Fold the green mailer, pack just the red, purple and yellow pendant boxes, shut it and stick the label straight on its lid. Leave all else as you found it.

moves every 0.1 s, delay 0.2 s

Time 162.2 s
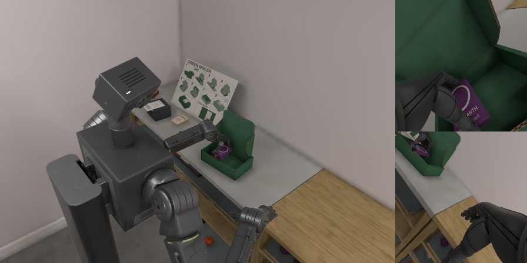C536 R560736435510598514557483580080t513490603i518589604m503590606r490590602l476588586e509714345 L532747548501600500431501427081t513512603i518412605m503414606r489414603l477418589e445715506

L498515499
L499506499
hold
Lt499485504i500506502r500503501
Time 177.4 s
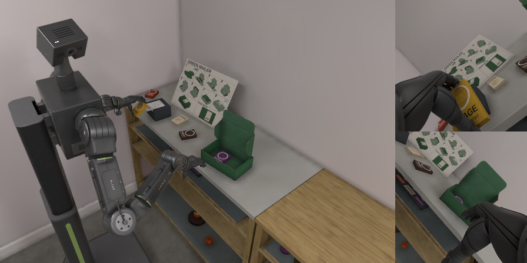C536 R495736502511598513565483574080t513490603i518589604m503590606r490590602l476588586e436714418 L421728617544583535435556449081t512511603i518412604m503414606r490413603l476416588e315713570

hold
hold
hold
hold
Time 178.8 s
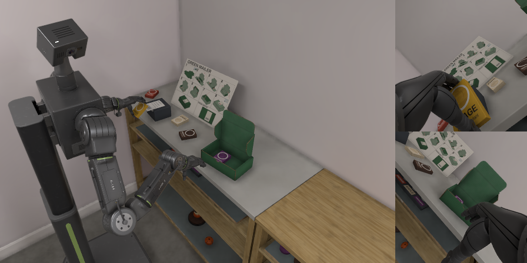C536 R495736503511598513565483574080t513490603i518589604m503590606r490590602l476588586e436714418 L421728616544582535435557449081t512511603i517412604m503413605r490413603l476416588e315714567

B501469500
B501462500
B501455500
B502449500
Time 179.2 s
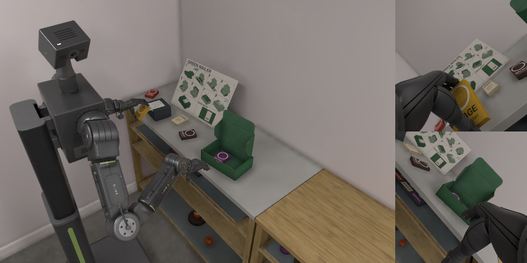C536 R500736495512598513565483574080t513490603i518589604m503590606r490590602l476588586e442714410 L426728609544582535435557449081t512511603i517412604m503413605r490413603l476416588e320714560

B502444500
B502441500
B502437500
B502434499
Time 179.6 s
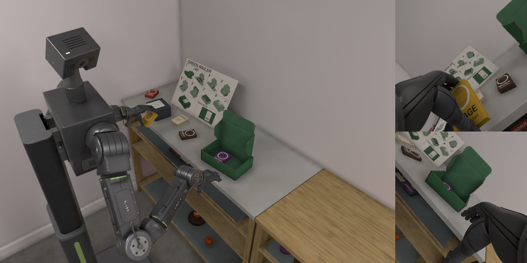C536 R513736478512598513565483574080t513490603i518589604m503590606r490590602l476588586e454714393 L438728592544582535435557449081t512511603i517412604m503413605r490413603l476416588e333714543

B502433499
B502432500
B502432500
B502434500
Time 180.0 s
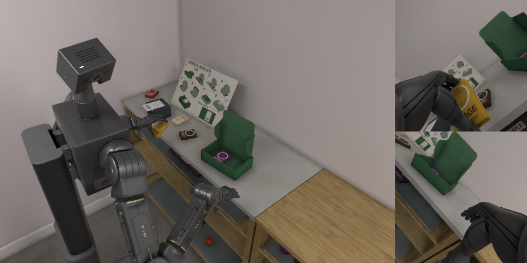C536 R530736455511598513565483574080t513490603i518589604m503590606r490590602l476588586e470714371 L455728569544582535435557450081t512511603i517412604m503413605r490413603l476416588e349714520

B502437500
Lt501487503i501504501m500506501 B501440500
B501443500
B501448500
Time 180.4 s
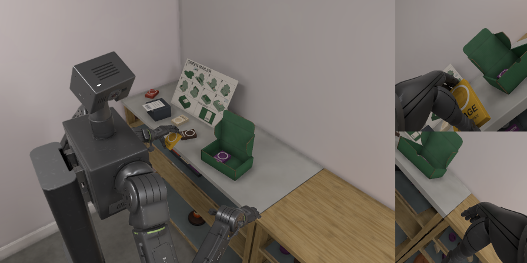C536 R547736431511598513565482574080t513490603i518589604m503590606r490590602l476588586e487714347 L472728545544582535435557450081t512511603i517412604m503413605r490413603l476416588e366714497

B502454500
B502461500
Lt498487503 B501468500
L498501502 B500475500
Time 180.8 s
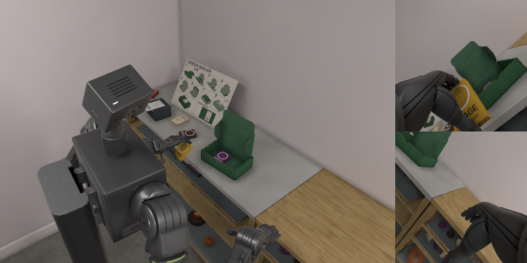C536 R560736413511598513565482574080t513490603i518589604m503590606r490590602l476588586e500714329 L485728526544582535435557450081t514510603i518412604m503413606r490413603l476416588e379714478

B500483500
L498500501500500499500 B501491500
L498500501
hold
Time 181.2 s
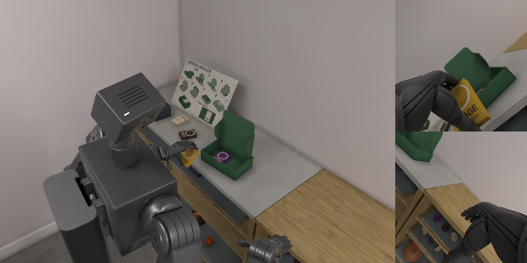C536 R566736404511598513565483574080t513490603i518589604m503590606r490590602l476588586e507714320 L492728517544582535435557450081t513511603i518412604m503413606r490413603l476416588e385714469

hold
hold
hold
hold
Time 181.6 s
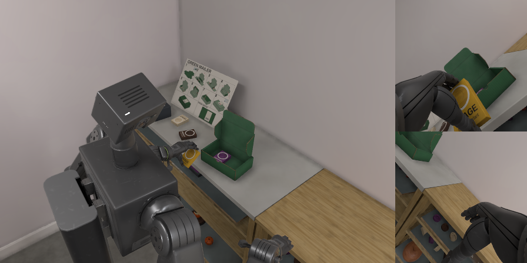C536 R566736404511598513565483574080t513490603i518589604m503590606r490590602l476588586e507714319 L492728518545582535435557449081t513511603i518412604m503413606r490413603l476416588e386714468

hold
hold
L510501503499500502500t498488503
L523503506497500504500
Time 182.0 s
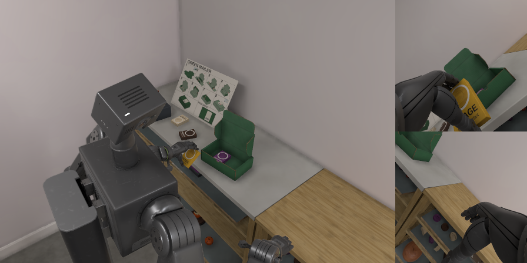C536 R567736403511598513565483574080t513490603i518589604m503590606r490590602l476588586e507714319 L492728517545582535435557450081t513511603i518412604m503413606r490413603l476416588e386714468

L540505510495499506500
L553508514493499508500
L560509516492499510500
L563509516491500510500
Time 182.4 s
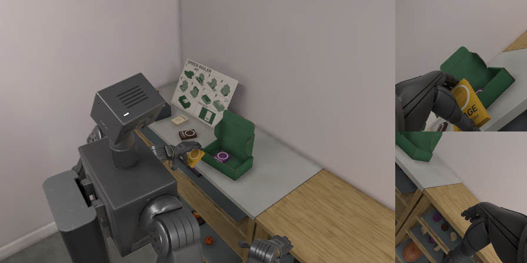C536 R566736403512598513565482574080t513490603i518589604m503590606r490590602l476588586e507714319 L499729519542585533433553448081t512511603i518412604m503413606r490413603l476416588e394717474

L562508515492500510500
L560507515492500510500
L551505512493500508500
L539504509495500506500
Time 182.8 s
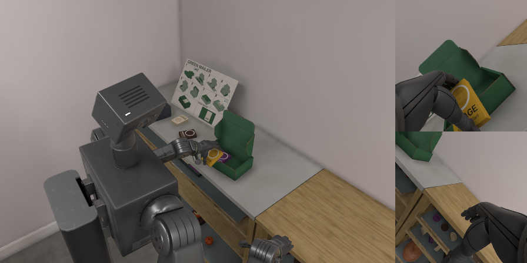C536 R567736404511598513565483574080t513490603i518589604m503590606r490590602l476588586e507714319 L521734525530592524428539442081t512511603i518412604m503413606r490413603l476416588e419721485

L522502505497500503500
L509500502t500488503i499504501
L501499500500500500500
hold
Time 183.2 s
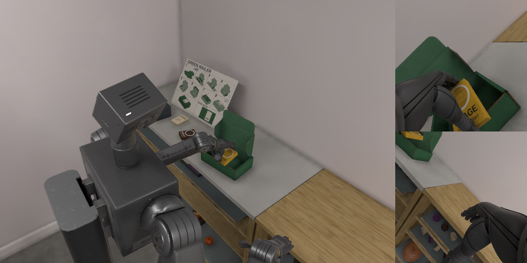C536 R567736404511598513565483574080t513490603i518589604m503590606r490590602l476588586e507714319 L536736528522596517425528440081t512511603i518412604m503413606r490413603l476416588e438719490

hold
hold
hold
L499499500
L498499501
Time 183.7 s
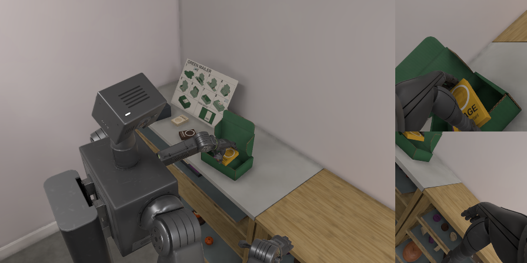C536 R567736404511598513565483574080t513490603i518589604m503590606r490590602l476588586e507714319 L537736528522596517425528440081t513511603i517412604m503413606r490413603l476416588e439719490

hold
hold
hold
hold
L505500505497497503500
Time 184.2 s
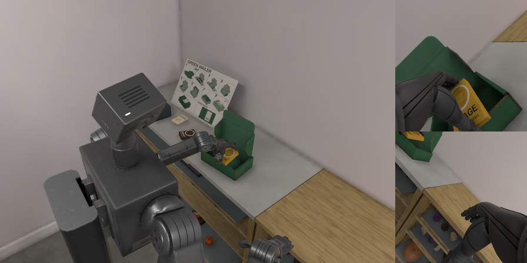C536 R567736404511598513565483574080t513490603i518589604m503590606r490590602l476588586e507714319 L537736529522596517425528440081t513511603i517412604m503413606r490413603l476416588e438719490

L511500511494493506500
L517501517491490509500
L519504519490489511500
L515509515491492510500
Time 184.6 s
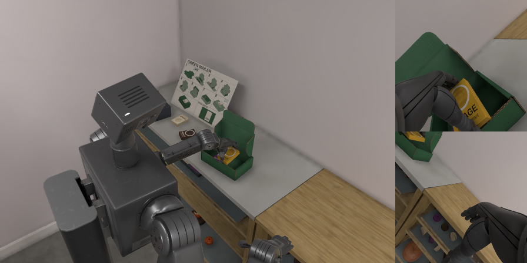C536 R566736403511598513565483574080t513490603i518589604m503590606r490590602l476588586e507714319 L539736531516598514427521435081t513511603i517412604m503413606r490413603l476416588e442718490

L509514509492496509500
L504521504494499506500
L501527502495500505500
L499534501
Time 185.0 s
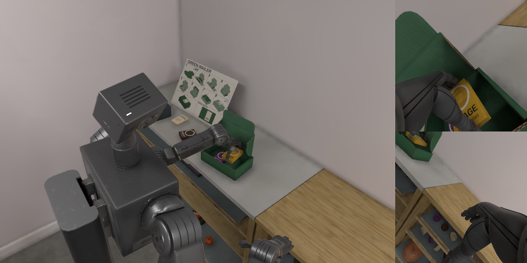C536 R567736404511598513565483574080t513490603i518589604m503590606r490590602l476588586e507714319 L544741536503600503432505427081t513511603i517412604m503413606r490413603l476416588e456712492

L499538500
L499532500
L499521500
L498509500
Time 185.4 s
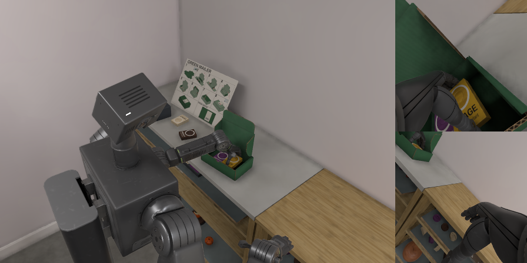C536 R567736404511598513565483574080t513490603i518589604m503590606r490590602l476588586e507714319 L544753536500600500431500427081t513511603i517412604m503413606r490413603l476416588e458712491

hold
hold
L499501500t498488503i501505502
hold
hold
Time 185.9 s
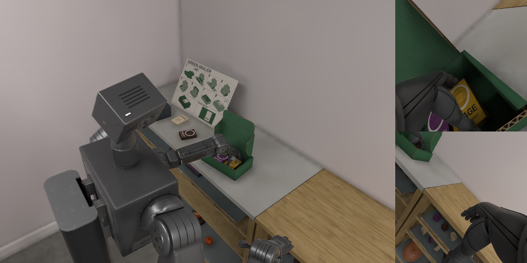C536 R567736403511598513565483574080t513490603i518589604m503590606r490590602l476588586e507714319 L544756536500600500431500427081t513511603i517412604m503413606r490413603l476416588e458713490

Lt499491502i500504501m500505500r501502500
Lt500497501i500501500m500501500r500501500
Lt500501500i500499500m500499500r500499500
Lt500501499i500498499m500498500r500498500l500499499
Lt500501499i500498499m500498500r500498500l500498499
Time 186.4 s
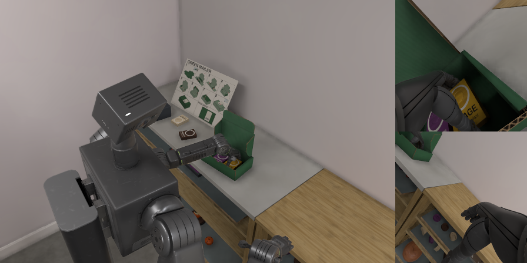C536 R567736403511598513565483574080t513490603i518589604m503590606r490590602l476588586e507714319 L544757536500600500432500427081t513512603i518412604m503413605r490413602l476416588e459712490

Lt500501499i500499499m500498500r500497499l500497499
Li500498498m500498499r500498499
Lt500500499i500498497
Lt500500499i500497497
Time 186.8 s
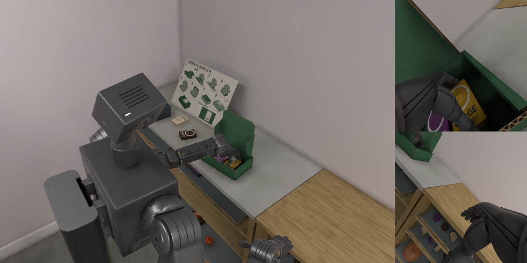C536 R567736403511598513565483574080t513490603i518589604m503590606r490590602l476588586e507714319 L544757536500600500431500427081t513515601i518410604m503411605r490410602l476414587e458713490

Lt500500498
Lt500501498i500501500
Lt499503498i500503502
Lt499503498
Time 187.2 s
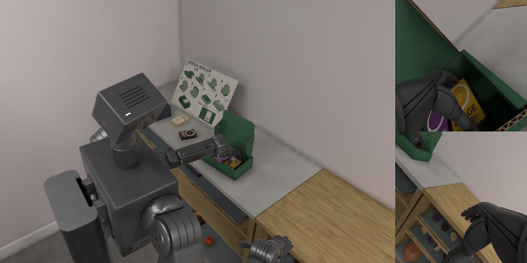C536 R567736403511598513565483574080t513490603i518589604m503590606r490590602l476588586e507714319 L544757536500600500431500427081t513516599i518407601m503410605r490409601l476415587e458713490

Lt500501499
Lt502498501i500499500m500497499r500497499l500494496
Lt501497503i500498499
Lt499497503i500498499
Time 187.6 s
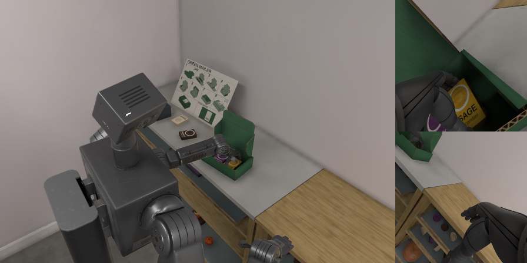C536 R567736404511598513565483574080t513490603i518589604m503590606r490590602l476588586e507714319 L544757536500600500431500427081t512518598i518410603m503410605r490409601l476415587e458713490

Lt500498501l499495497
Lt501499501i500499500l499497498
Lt500499500m500498499l499497498
Ll500500499
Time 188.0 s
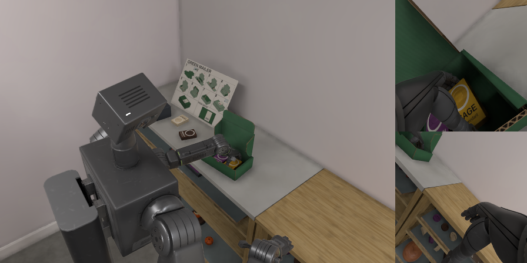C536 R567736403511598513565483574080t513490603i518589604m503590606r490590602l476588586e507714319 L544757536500600500431500427081t513515601i518408602m503408604r490407601l476410584e458713490

Lt499500500
L499497499
L499488499501500499500
L498476499503500497500l500500501
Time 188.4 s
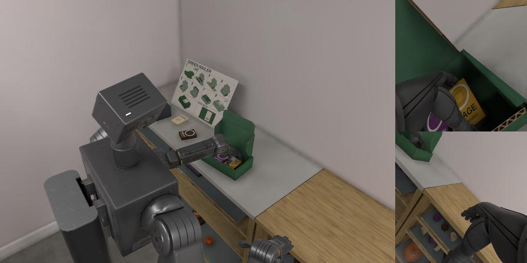C536 R567736403511598513565483574080t513490603i518589604m503590606r490590602l476588586e507714319 L544757536500600500431500427081t512514601i518407602m503407603r490407601l476409583e458713490

L497463498506500494500
L494455496510500491500e480506504
L486457496512501489500m500501500
L477464498512502488500
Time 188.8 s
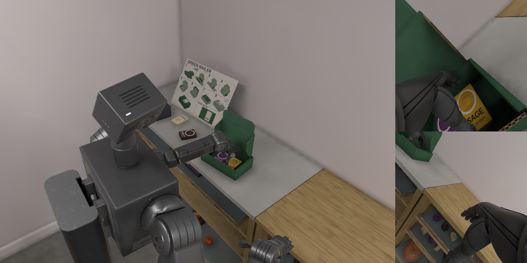C536 R567736404511598513565483574080t513490603i518589604m503590606r490590602l476588586e507714319 L544748536505600505432507427081t512515601i518408602m503406603r490407601l476409583e456713490

L461476504509504491500l500499499
L448485510506506493500
L438490513504508496500l500500499
L435491513503509496500
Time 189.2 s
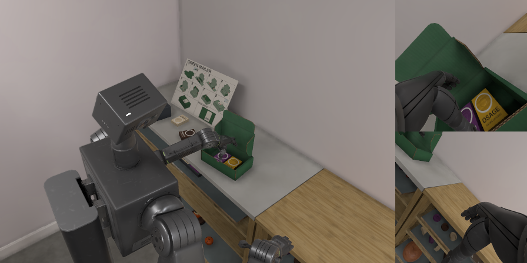C536 R567736403511598513565483574080t513490603i518589604m503590606r490590602l476588586e507714319 L535736536518597518432525432081t512515601i518408602m503407603r490407601l476409584e443717492

L438487504504510495500
L443482492506511492500l500498499
L449476478508512489500
L454473469509513487500
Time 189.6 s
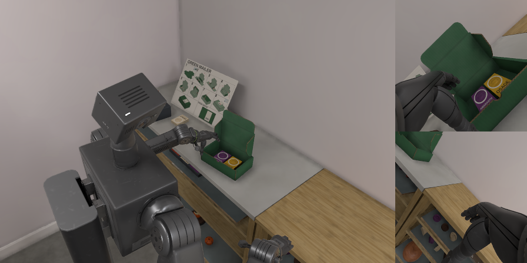C536 R566736404511598513565483574080t513490603i518589604m503590606r490590602l476588586e507714319 L513732540526594520426533441081t512515601i518408602m503407603r490407601l477411585e418715495

L463475469508512488500l499498498
L473480474506510490500
L484488485l500499499
L493495493
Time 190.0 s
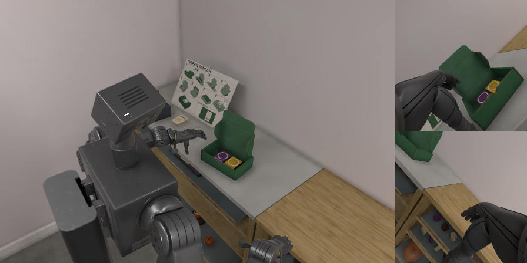C536 R566736403511598513565482574080t513490603i518589604m503590606r490590602l476588586e507714319 L498722530543587525425549456081t512515601i518408602m503407603r490407601l476410584e393708490

hold
Ll500498499
hold
hold
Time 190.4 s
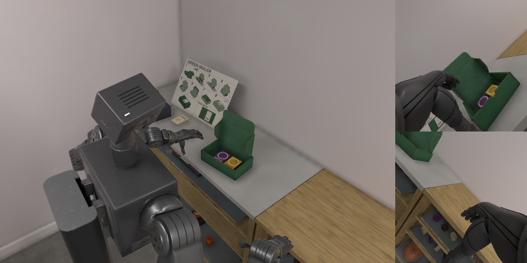C536 R567736404511598513565483574080t513490603i518589604m503590606r490590602l476588586e507714319 L496720528546585525425553460081t512515601i518408602m503407603r490407601l477411585e387705487

Ll499498499 B501504499
B502511498
B502519497
B503526495
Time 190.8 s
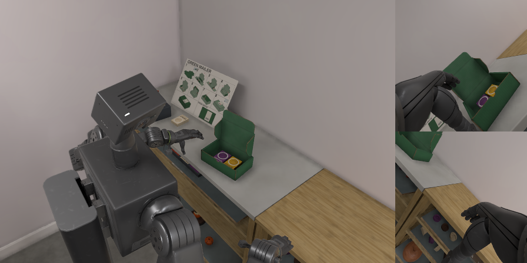C536 R566736404511598513565482574080t513490603i518589604m503590606r490590602l476588586e507714320 L496720528546585525425553460081t512515601i518408602m503407603r490407601l477409583e387705488

B505533494
B506540493
B507546492
L499500501 B508551490
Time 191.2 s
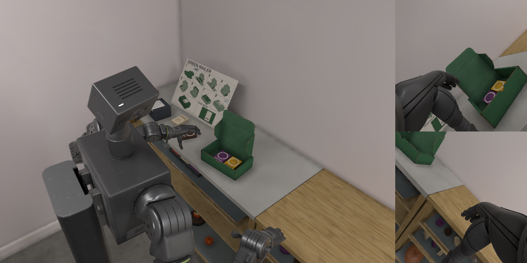C536 R561736413512598513566482573080t513490603i518589604m503590606r490590602l476588586e501714328 L492720539547585524424553461081t512515601i518408602m503407603r490407601l476408583e383705498

B509556489
B509560489
B509564489
B510566488
